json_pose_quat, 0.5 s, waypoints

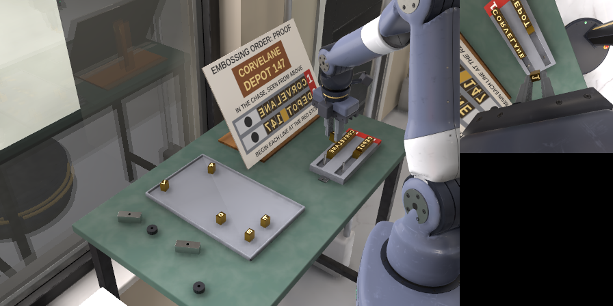R 291 -322 132, -5 -11 -99, -83 55 -1, 19. Base. Camera 212 780 874, 25 -76 -60, -95 -30 -2
{"arm": {"position": [0.291, -0.322, 0.132], "rotation": [0.049, 0.471, -0.880, 0.033], "gripper": 0.019}, "base": [0.000, 0.000, 0.000]}

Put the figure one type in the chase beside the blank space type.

{"arm": {"position": [0.236, -0.380, 0.058], "rotation": [0.059, 0.561, -0.825, 0.042], "gripper": 0.014}}
